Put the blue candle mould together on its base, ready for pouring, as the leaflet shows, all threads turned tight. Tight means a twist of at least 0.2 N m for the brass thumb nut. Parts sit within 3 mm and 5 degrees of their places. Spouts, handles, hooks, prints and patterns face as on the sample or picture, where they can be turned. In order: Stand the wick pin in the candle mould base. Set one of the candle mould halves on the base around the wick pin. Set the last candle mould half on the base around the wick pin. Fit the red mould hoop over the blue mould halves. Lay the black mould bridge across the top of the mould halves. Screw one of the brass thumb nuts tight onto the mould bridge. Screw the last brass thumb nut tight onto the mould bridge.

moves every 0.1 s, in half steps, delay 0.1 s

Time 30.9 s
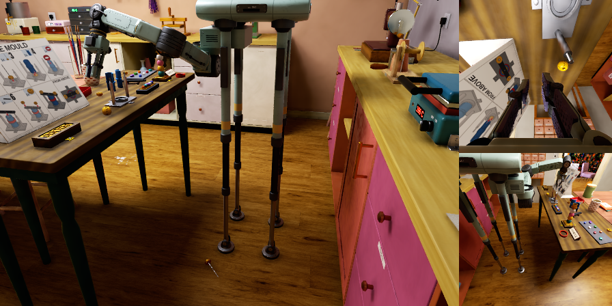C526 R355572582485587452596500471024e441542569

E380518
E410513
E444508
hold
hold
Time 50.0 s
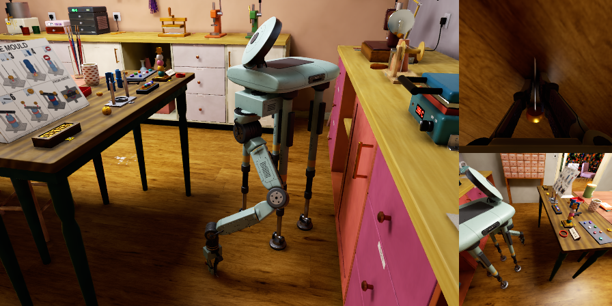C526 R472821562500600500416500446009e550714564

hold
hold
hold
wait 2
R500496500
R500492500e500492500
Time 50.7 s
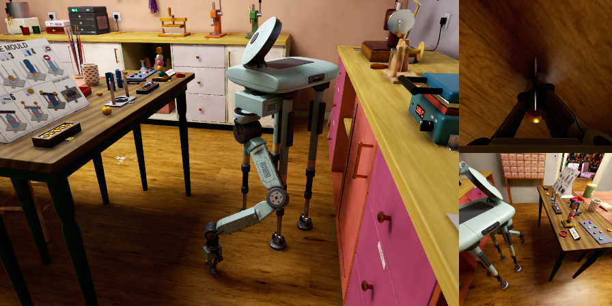C526 R472821562500600500416500446002e550714564

R500484500e500484500
R500474500e500474502
R500466500e500466500
R500458500e500458500
R500452500e500454498
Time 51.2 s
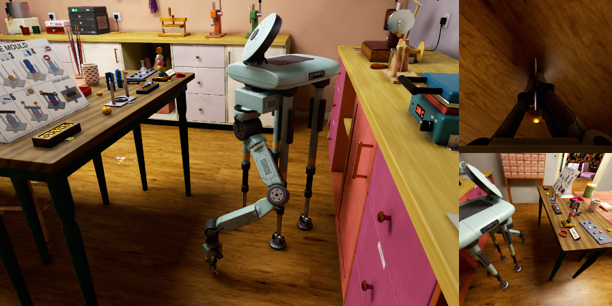C526 R472816562500600500416500446002e550709564

R500444500e504450499
R500446500e502452498
R500450500e502454498
R500458500e500458500
R500458500e500458500
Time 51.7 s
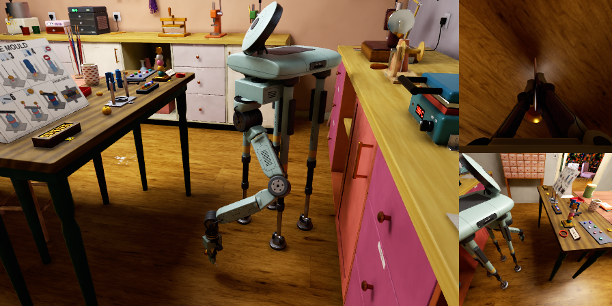C526 R472803562500600500416500446002e551697564

R500456500e500456500
R500458500e500458500
R500460500e500460500
R500462500e500460500
R500460500e500458500
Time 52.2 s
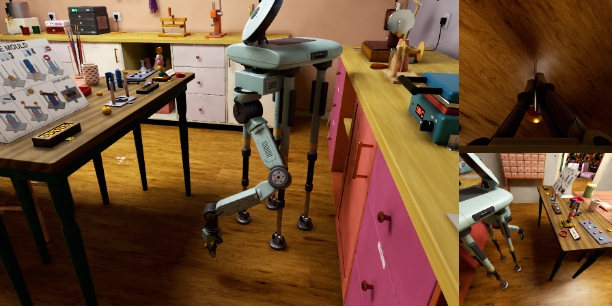C526 R472792562500600500416500446002e551686564

R500460500e500458500
R500458502e500458500
R500454500e500456500
R500456500e500456500
R500458500e500456500
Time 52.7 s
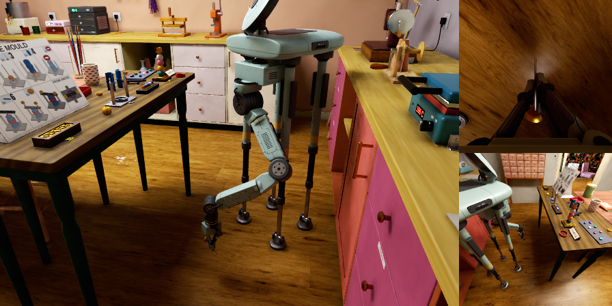C526 R472782562500600500416500446002e551675564

R500458500e500458500
R500456500e500458500
R500454500e500456500
R500456500e500456500
R500458500e500458500
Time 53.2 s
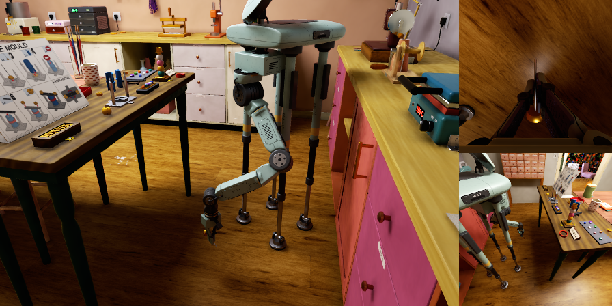C526 R472770562500600500416500446002e551664564

R500460500e500458500
R500456500e500458500
R500458500e500458500
R500458500e500458500
R500458500e500458500
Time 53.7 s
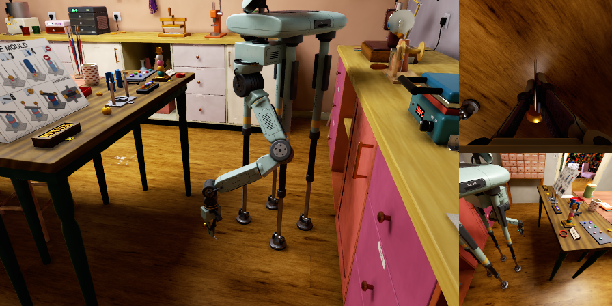C526 R472759562500600500416500446002e551653564

R500458500e500458500
R500458500e500458500
R500462500e498460502
R500468500e496462503
R500476500e496470501
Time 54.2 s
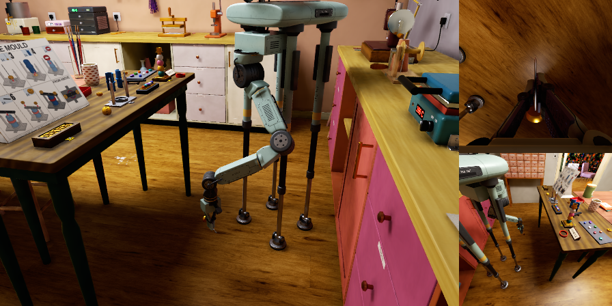C526 R472749562500600500416500446002e551643564

R500486500e498482502
Re500494500
hold
hold
hold
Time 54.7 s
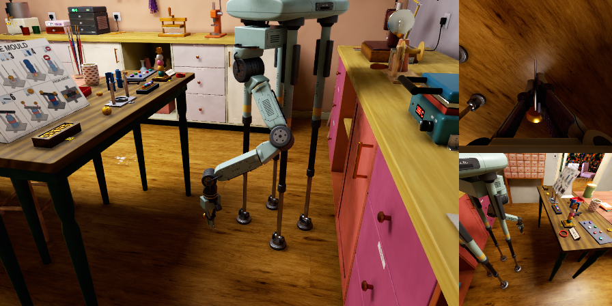C526 R472746562500600500416500446002e550639564

R498484498
R497468496
R491446491500506500500
R488426486500512500500
R484406482500522500500
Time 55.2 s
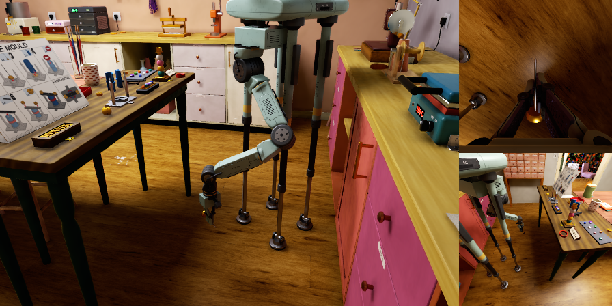C526 R471740561500600500415499447002e551636562

R484396482500532498500
R482390482500546498500
R480392483500556500500
R482400485502560500500
R483408488502562500500
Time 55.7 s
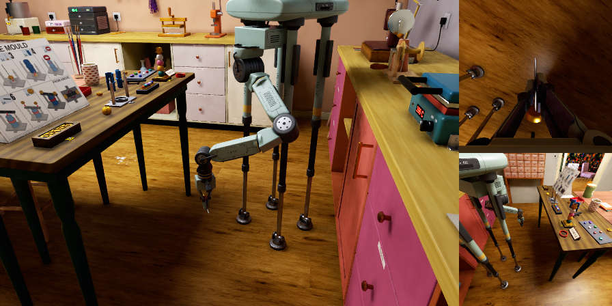C526 R467714556500600499403500477002e551620550

R483412488500562500500
R481414487500562500500e484428466
R481416487500562500500e484432472
R483416488500562498500e481434475
R483416490500562500500e483432480
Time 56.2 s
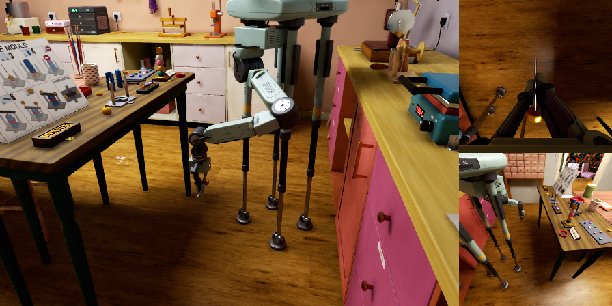C526 R462691553500600499405500531002e547601540

R481414491500562500500
R479414491500564500500
R481418491500562500500
R479418493499562504500
R479416493497562508500
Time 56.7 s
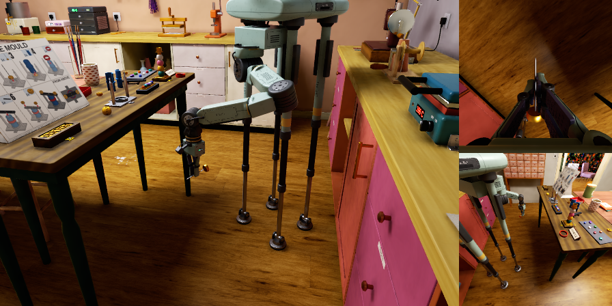C526 R458669551500600499436500577002e543583536

R477416493494560513500
R476420495494558517500
R476422497493558525500
R476428497496554530500e558498522
R476430499499552534500e559514526
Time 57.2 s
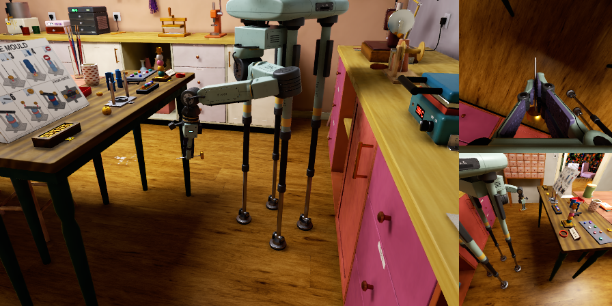C526 R452648550486599498484500599002e548572538

R474432501501550536500
R475432503503550537500
R475430503507550537500
R471428504513550538500
R469428506517548539500
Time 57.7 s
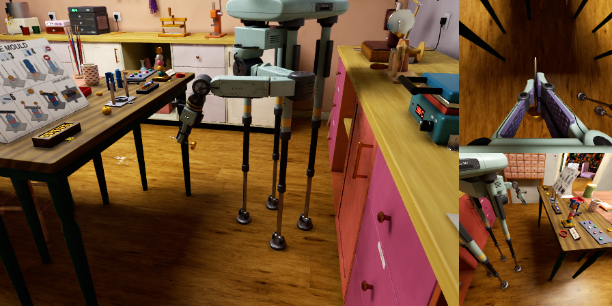C526 R445630550457590512529500596002e562578544

R464422511521544539500
R462418515523540539500
R455410518529536542500
R451410522533528543500
R442408529537518543500
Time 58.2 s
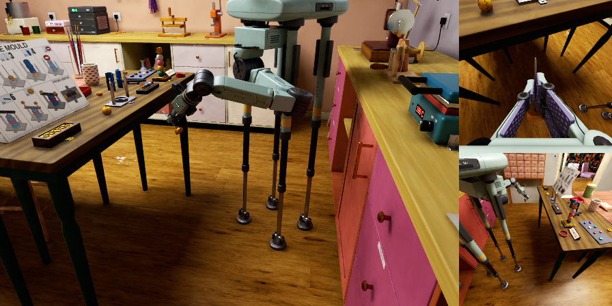C526 R436609553441565547562500578002e557595543

R435408536540510546500
R428414543542504546500
R425424549541502542500
R418438558536500535500
R415452563529498528500
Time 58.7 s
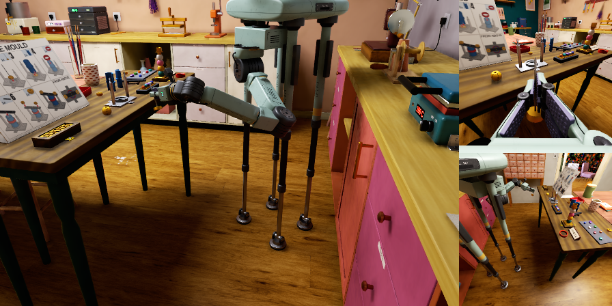C526 R419587562429519568569500572002e542614543

R412468571519498521500
R412482573512500514500
R413496577
R418506574
R429512567
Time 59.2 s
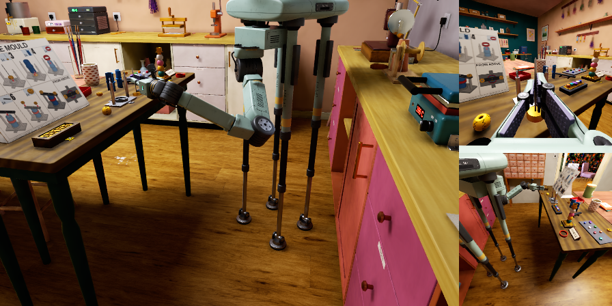C526 R397579580428496570570501572002e522622543

R438514560
R447516551
R454514544
R463512537
R467512532
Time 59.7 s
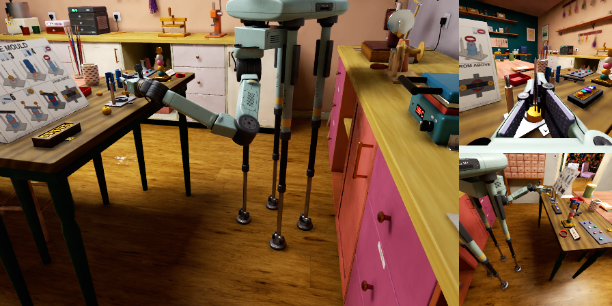C526 R382582594428496569569501572002e509620542

R474510527
R477508523
R482506518
R486504514
R493502507
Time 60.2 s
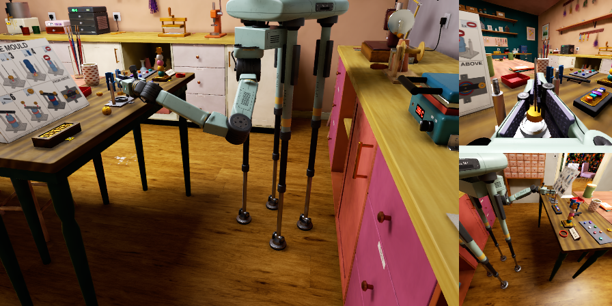C526 R375584600428497569569501572002e502619543

hold
hold
R500500500
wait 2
R500502500
R500504498502500500500
R501506496
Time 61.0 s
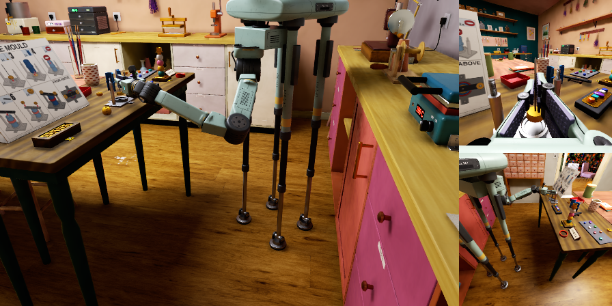C526 R374585601428497569569501572002e502619543

R501508494504500503500
R501508494
R501508494502500502500
R501506496
R500508498
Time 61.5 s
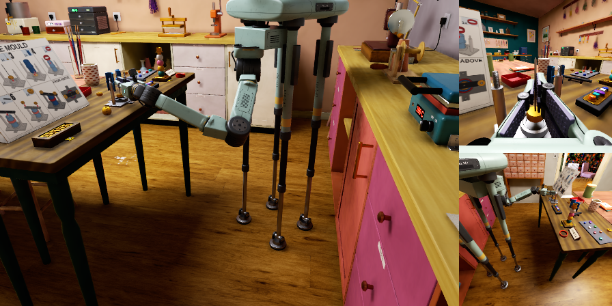C526 R374587600428494569569500572002e502623545

R500508500
R500508500
R500508500
R500510500
R500510500
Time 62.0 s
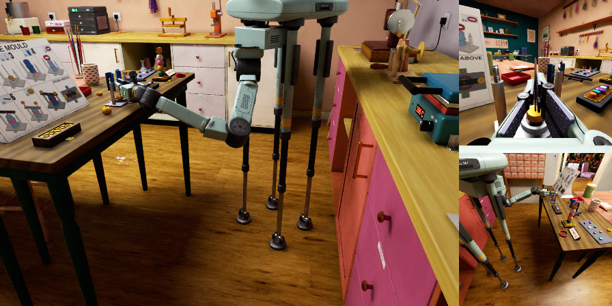C526 R374589600428494569569500572002e502624546

R500510500
R500510500
R500510502
R498506500
R500500500
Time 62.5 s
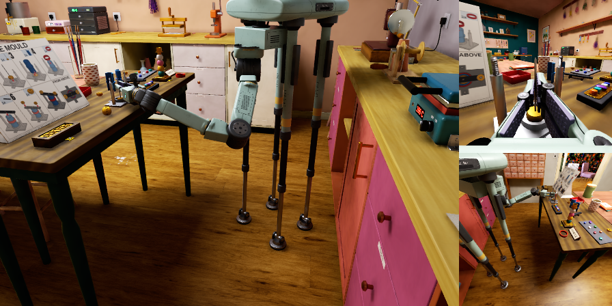C526 R374591600428494569569500572002e503626547

hold
hold
hold
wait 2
R498500500500500500514
hold
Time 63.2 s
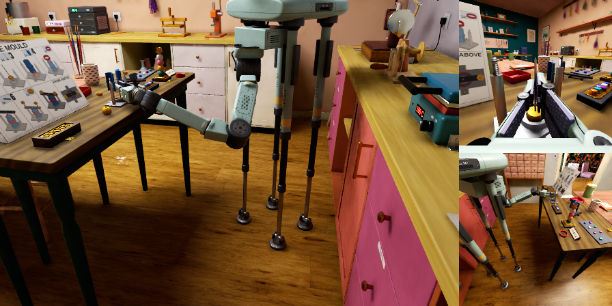C526 R374591600428494569569500572002e503626547

hold
hold
hold
hold
R504500499
R513498490502500502500
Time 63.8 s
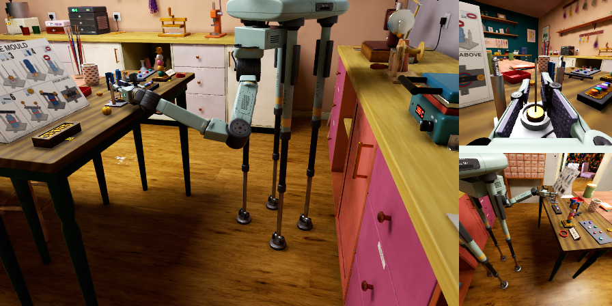C526 R374591600428494569569500572020e503626547

R523496477
R537490465
R550484454496500497500
R562478444487500488500
R564474440479500477500
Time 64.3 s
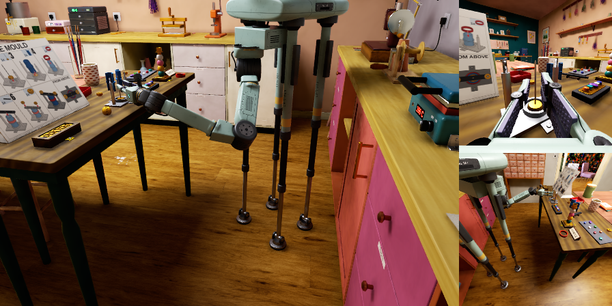C526 R381589593428494569569500572020e510627546

R557476449472500468500
R546480460468498466500
R539482467467496463500
R536484471467492463500
R534484470467488463500
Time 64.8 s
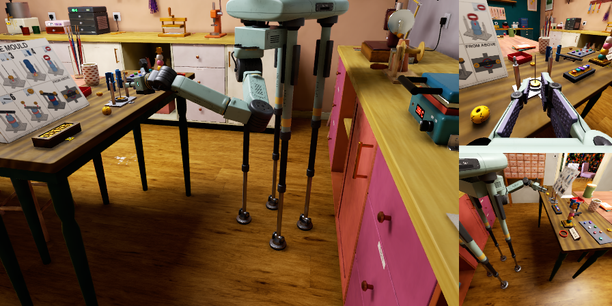C526 R395584581429528565568500574020e522600534

R534482470469484464500
R532482472472480464500
R532484474476478465500
R532484472477476463500
R532482474477476461500
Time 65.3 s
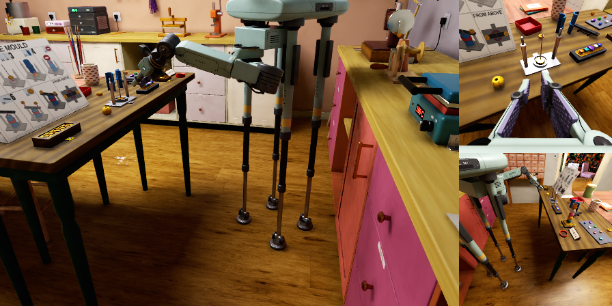C526 R404580573437565543556500583020e529565533

R534482474479476461500e490398529
R534482474481478461500e475432521
R534482474483478459500e462456513
R534482474485476458500e451470508
R534482474485476458500e445480505
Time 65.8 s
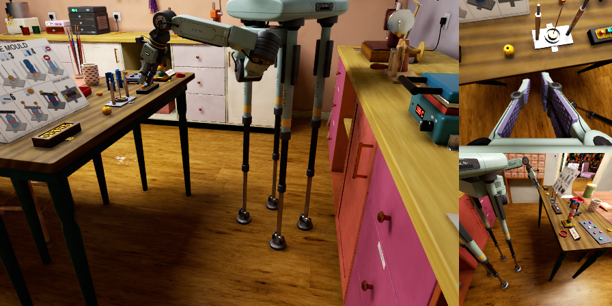C526 R412575567457589517537499593020e525543539

R536482474487476458500e445480507
R538480475491476460500e450480510
R540476473493476463500e459486509
R542476471494480469500e477486509
R540476473497484477500
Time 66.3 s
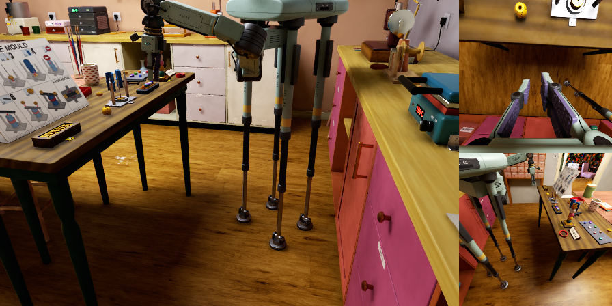C526 R422569560488599503516499599020e513538541

R533482478500492488500
R522488487501496494500
R511496493
hold
hold
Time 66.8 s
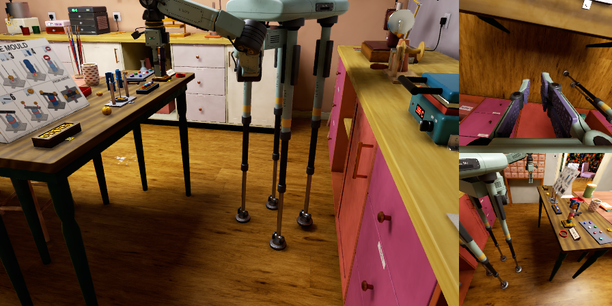C526 R429565555499600501508499600020e514535542

hold
B500496496
B500490490
B499483484
B499477478
B499472473
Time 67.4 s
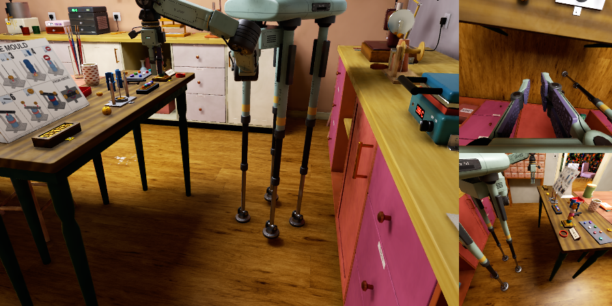C526 R423565563499600501511499599020e509535546

B499467469
B498463465
B498460462
B498457458
B498456457
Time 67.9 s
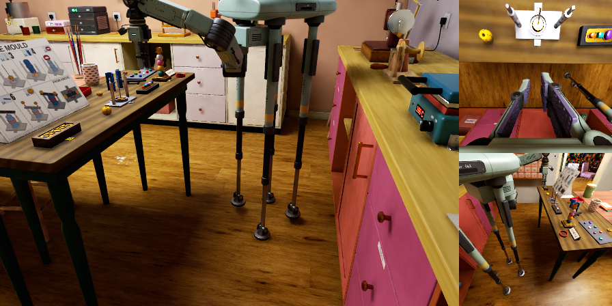C526 R403565595499600501523499597020e487535567

B497457458
R502498498 B497457458
B497459460
B498462463
B499466467
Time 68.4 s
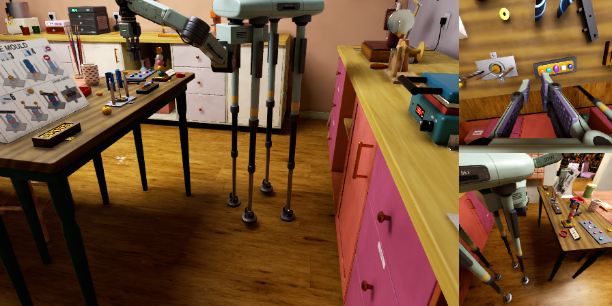C526 R383565638500600501537499593020e461535598

B499470471
B499474475
B499479480
B500486486
B500493493
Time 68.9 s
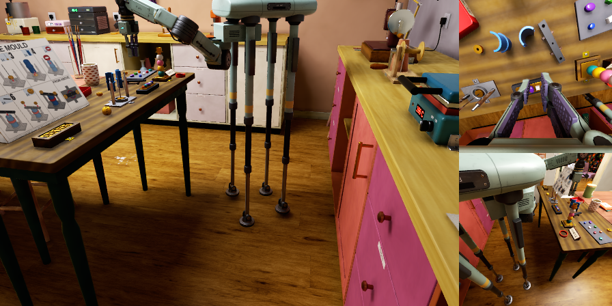C526 R374565666500600501545499589020e447535620

hold
hold
hold
hold
R500498500500500500504
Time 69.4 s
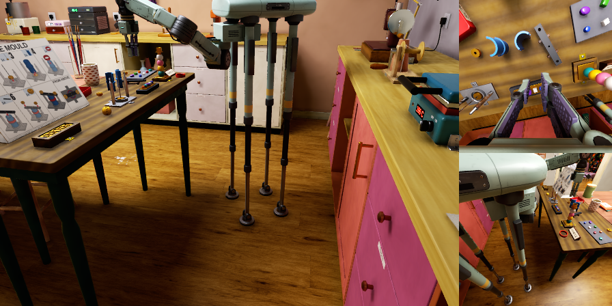C526 R373565667500600501546499589020e446535623

R498488499
R491478496500498500500
R474476488500494500500
R457482479500488500500
R437496468500482500500
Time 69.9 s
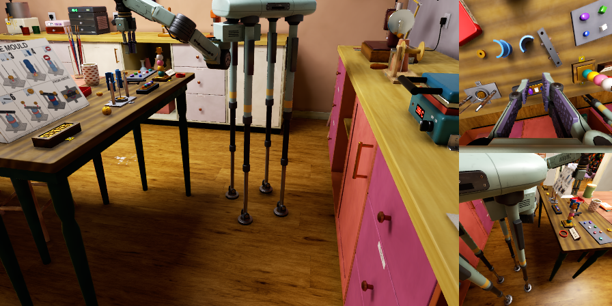C526 R370561666500600501544499590024e444534624

R424512459500476500500
R425534461498474501500
R430548463498476501500
R442552470498482501500
R457546479
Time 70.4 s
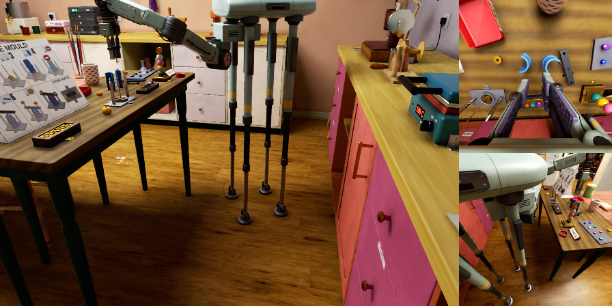C526 R352567657500600501525499597024e434536629

R472536487499496502500
R483528492
R493524496
R498520499
R500512500500500500500
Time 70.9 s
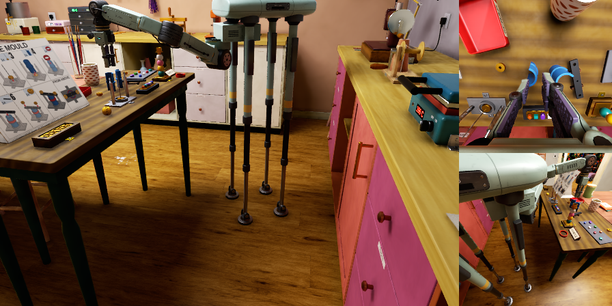C526 R346575654500600500522500598024e430540629

hold
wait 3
R500514500
R501528502500502500500
R501538502
R501536502
